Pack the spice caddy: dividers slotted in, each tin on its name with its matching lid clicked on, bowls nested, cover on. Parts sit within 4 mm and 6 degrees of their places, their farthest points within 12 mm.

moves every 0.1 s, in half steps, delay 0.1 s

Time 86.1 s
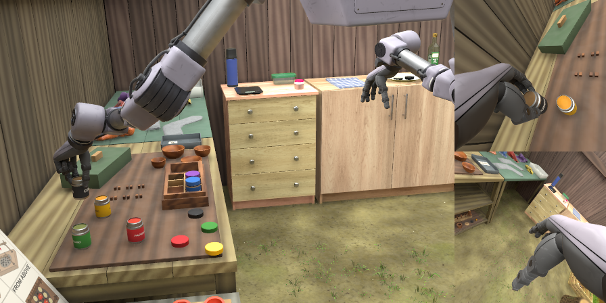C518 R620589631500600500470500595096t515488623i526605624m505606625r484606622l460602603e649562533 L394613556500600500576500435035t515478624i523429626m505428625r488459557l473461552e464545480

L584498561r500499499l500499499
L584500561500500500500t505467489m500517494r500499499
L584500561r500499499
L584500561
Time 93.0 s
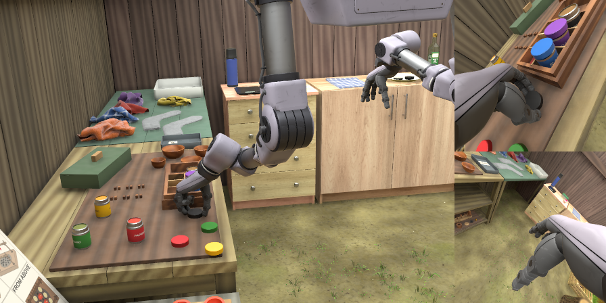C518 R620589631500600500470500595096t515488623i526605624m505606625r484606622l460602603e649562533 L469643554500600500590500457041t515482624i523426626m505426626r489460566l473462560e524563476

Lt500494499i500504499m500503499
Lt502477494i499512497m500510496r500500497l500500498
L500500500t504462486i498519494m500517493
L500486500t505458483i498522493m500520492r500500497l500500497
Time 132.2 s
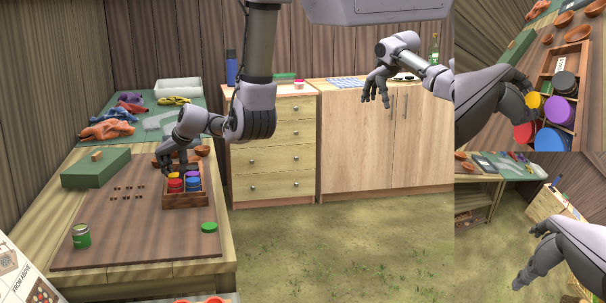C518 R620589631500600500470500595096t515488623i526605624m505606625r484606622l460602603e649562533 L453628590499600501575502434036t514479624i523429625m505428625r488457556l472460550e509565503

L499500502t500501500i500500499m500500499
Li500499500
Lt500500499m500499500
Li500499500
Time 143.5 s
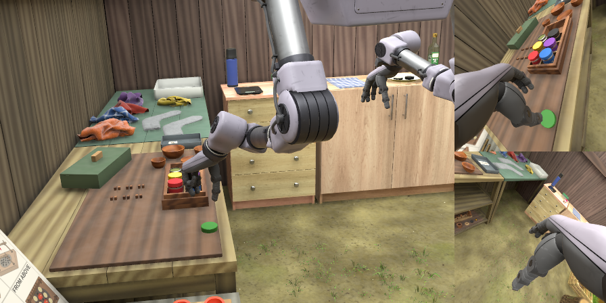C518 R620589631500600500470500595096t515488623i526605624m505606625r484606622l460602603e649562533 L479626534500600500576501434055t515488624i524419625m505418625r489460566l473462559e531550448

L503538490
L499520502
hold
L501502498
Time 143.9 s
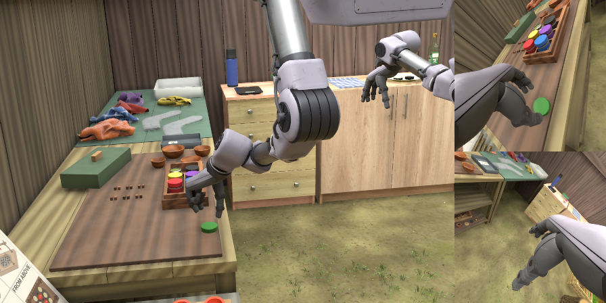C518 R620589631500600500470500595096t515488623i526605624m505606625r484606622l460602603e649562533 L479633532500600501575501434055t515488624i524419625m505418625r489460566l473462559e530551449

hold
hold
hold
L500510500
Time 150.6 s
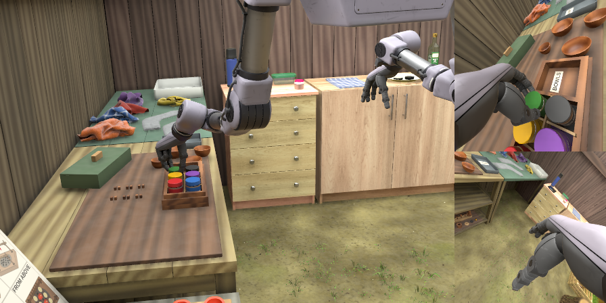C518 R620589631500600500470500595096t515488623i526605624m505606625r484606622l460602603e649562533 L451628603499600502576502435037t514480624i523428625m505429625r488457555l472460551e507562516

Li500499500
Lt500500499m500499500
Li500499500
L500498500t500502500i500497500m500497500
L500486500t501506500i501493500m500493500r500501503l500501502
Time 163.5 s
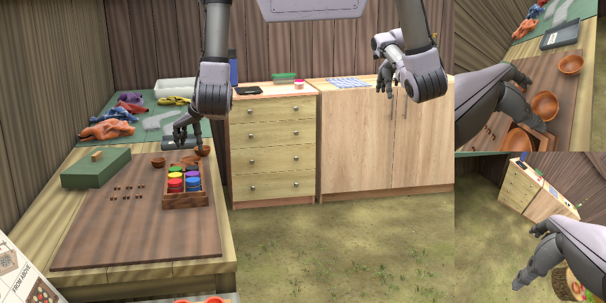C518 R640589666500600500505500600096t515488623i526605624m505606625r484606622l460602603e632562564 L461626654499600500576500435088t515505625i525403627m505401626r489460566l473463559e488563558

Lt501477501i500505501m500511500
L500500500t500508498i500496498m500496500r500500501l500500501
hold
Lr500500502
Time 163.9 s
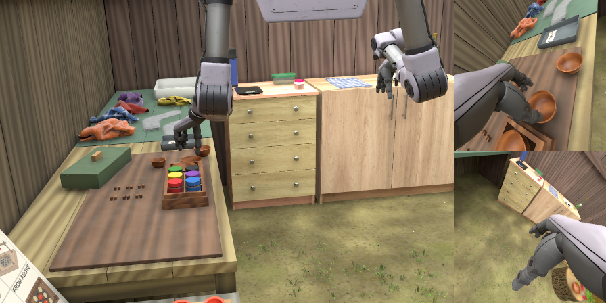C518 R640589666500600500505500600096t515488623i526605624m505606625r484606622l460602603e632562564 L461628654499600500576500435074t515494626i525405627m505406626r489460564l473463558e488563558

hold
Lm500499500
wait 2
L501500498
hold
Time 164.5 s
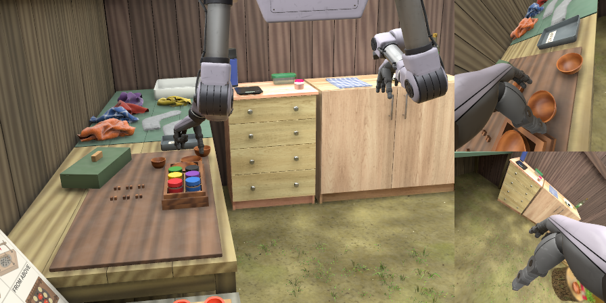C518 R640589666500600500505500600096t515488623i526605624m505606625r484606622l460602603e632562564 L461628654499600500576500435090t515506624i525401625m505401626r489460566l473463560e488563558

hold
hold
L500510500
L500520500
L500530500501498498500
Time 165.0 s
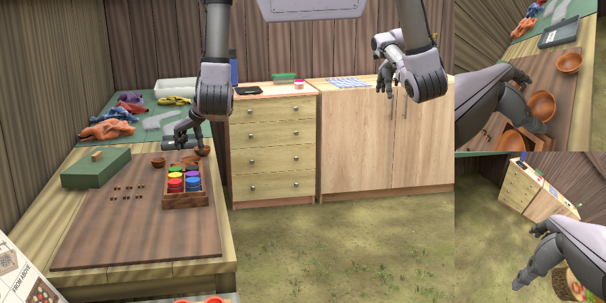C518 R640589666500600500505500600096t515488623i526605624m505606625r484606622l460602603e632562564 L461629654499600500576500435090t515506624i525401625m505401626r489460566l473463560e488563558

L498536499
L498532499
L499524502t500498500i500502500m500501500
L501514502t500494500i499505500m500505500
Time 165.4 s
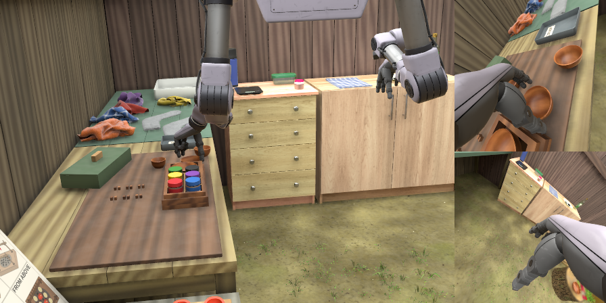C518 R640589666500600500505500600096t515488623i526605624m505606625r484606622l460602603e632562564 L461636654500600500576500435090t515506624i525401625m505401626r489460566l473463560e488564560

L500506500t500491500i499508500m500508500
Lt500489500i499510500m500510500
Lt500489500i499511500m500510500
L500500500t500498500i500501500m500500499
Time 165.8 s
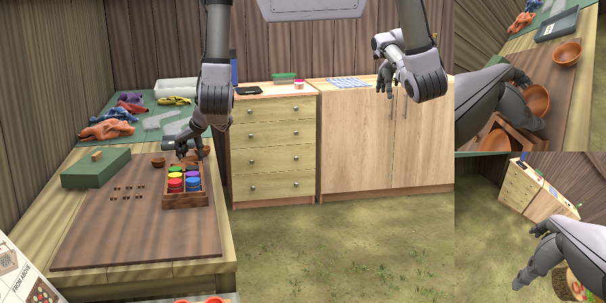C518 R640589666500600500505500600096t515488623i526605624m505606625r484606622l460602603e632562564 L461637654500600500576500435073t515497624i524409625m505409626r489460566l473463560e488564560

Lt501482500i500507501m500506499r500500499l500500499
Lt502464496i499515500m500514498r500500497l500500497
Lt503453491i498523499m500522497
L500498500m500522496r500500497l500500497
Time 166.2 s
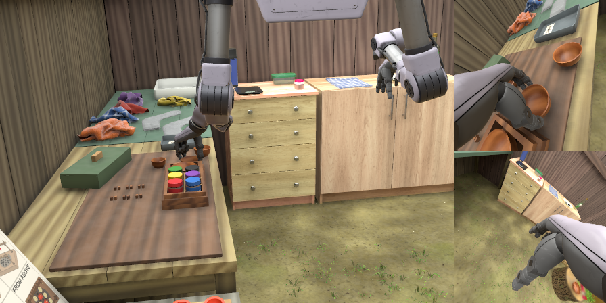C518 R640589666500600500505500600096t515488623i526605624m505606625r484606622l460602603e632562564 L461637654500600500576500435070t514494624i524409626m505409625r489460564l473463558e488564560

L500486500t505455490i498526498m500524496r500500497l500500498
L500466500l500500498
L501438498r500500497l500500498
L498416491
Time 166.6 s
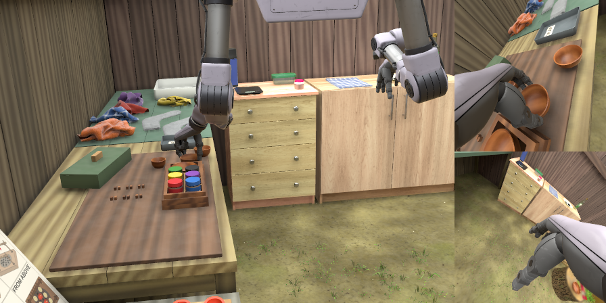C518 R640589666500600500505500600096t515488623i526605624m505606625r484606622l460602603e632562564 L461632654500600500576500435069t514493625i524410626m505410625r489460560l473463555e488563558

L495418467i498525498r500499497l500499498
L493432439t505457490i498524498m500523496l500499498
L493458414t505458491i498523498m500522496r500499498
L490484403498502499500t504459491r500499499l500499499
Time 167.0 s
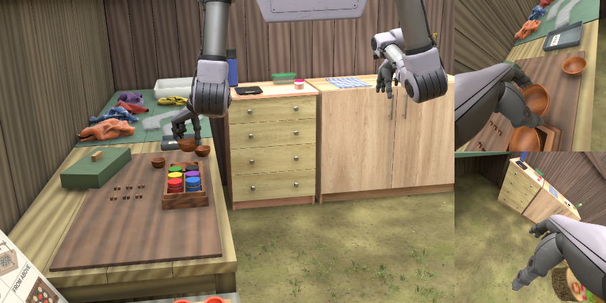C518 R640589666500600500505500600096t515488623i526605624m505606625r484606622l460602603e632562564 L460616645500600500576500435069t514493625i524410625m505410625r488459557l473462552e483559545

L488504400t504461493i498521499m500520497r500499499l500499499
L491516412t504464493i498520499m500519497r500499499
L497526443t503465494i499519499m500518497r500499499l500499499
L498530479t503467495i499518499m500517498
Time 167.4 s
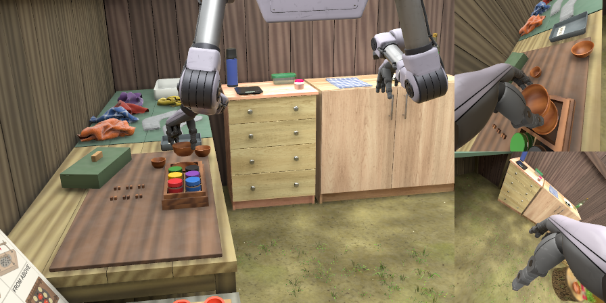C518 R640589666500600500505500600096t515488623i526605624m505606625r484606622l460602603e632562564 L458617625500600499576499435069t515494624i524410625m505410625r488458556l472461551e479550529

L499520498t503466495
L500508500
hold
hold
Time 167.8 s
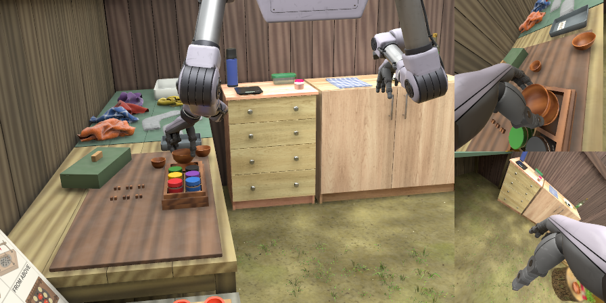C518 R640589666500600500505500600096t515488623i526605624m505606625r484606622l460602603e632562564 L457621624500600500576499435069t515494624i524410625m505410625r488457556l472460551e479550529

hold
L498508499
L498518499498500499500
L500528500
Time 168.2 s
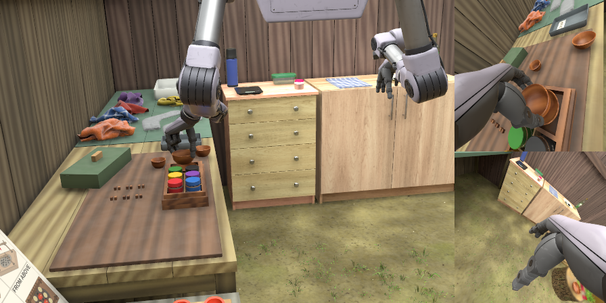C518 R640589666500600500505500600096t515488623i526605624m505606625r484606622l460602603e632562564 L457623624501600499576499435069t515494624i524410625m505410625r488457556l472460551e479550530

L499534502
L500532500
L500526500
L500516500
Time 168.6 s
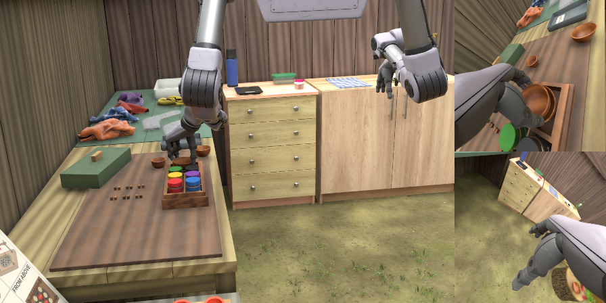C518 R640589666500600500505500600096t515488623i526605624m505606625r484606622l460602603e632562564 L457629624501600499576499434069t515494624i524410625m505410625r488457556l472460551e481552532

L500510500t502474497i499514500m500513499
Lt501491500i500505500m500505500
Lt500501500i500499500m500499500
hold
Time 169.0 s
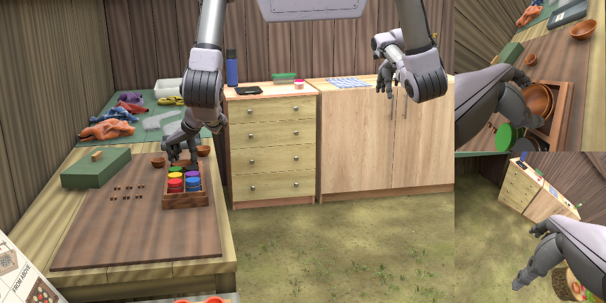C518 R640589666500600500505500600096t515488623i526605624m505606625r484606622l460602603e632562564 L457631624501600499576499435071t515495624i524409625m505410625r488457556l472460551e481552532

Li500499500m500499500
Lt500499500i500499500m500499500
Lt500502500i500497500m500497500
Lt500507500i501493500m500493500r500501503l500501502
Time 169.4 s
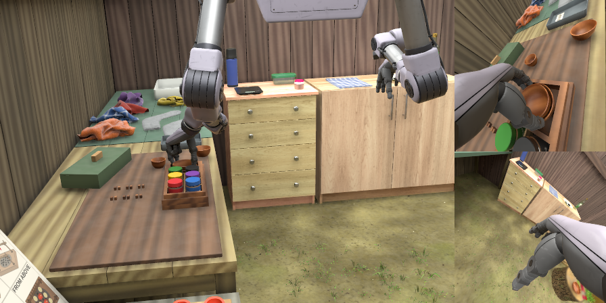C518 R640589666500600500505500600096t515488623i526605624m505606625r484606622l460602603e632562564 L457631624501600499576499435075t515497624i525407625m505407625r488457556l472460551e481552532

Lt500510500i501492500m500491500r500502506l501502505
Lt500506500i500496500m500495500r500502507l501502506
Lt500501500m500499500r500502506l500501505
Li500503500m500502500r500501504l500500504
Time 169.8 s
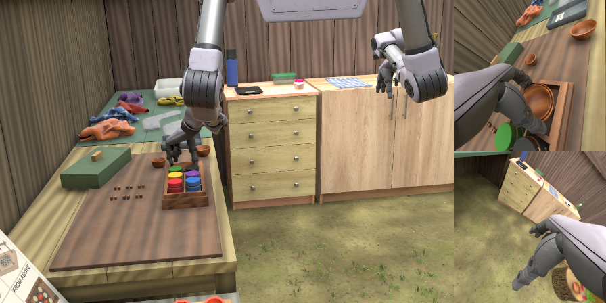C518 R640589666500600500505500600096t515488623i526605624m505606625r484606622l460602603e632562564 L457631624501600499576499435091t515506624i525400625m505400625r489459562l473462556e481552532

Lm500503500r500500503
Lr500500502
hold
L500498500
L500484500
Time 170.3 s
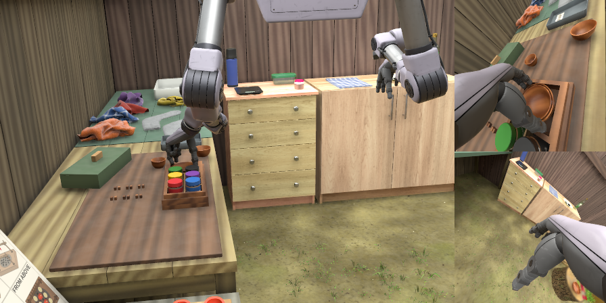C518 R640589666500600500505500600096t515488623i526605624m505606625r484606622l460602603e632562564 L457630624501600499576499435087t515504624i525403625m505402625r489460566l473462559e481552532

L501468504t500498500i500503500m500502500
L505458531t500499500i500501500m500501500
L511458562t500490501i500506501m500505500r500500499l500500499
L516472591t500499500i500502500m500501500r500500501l500501500
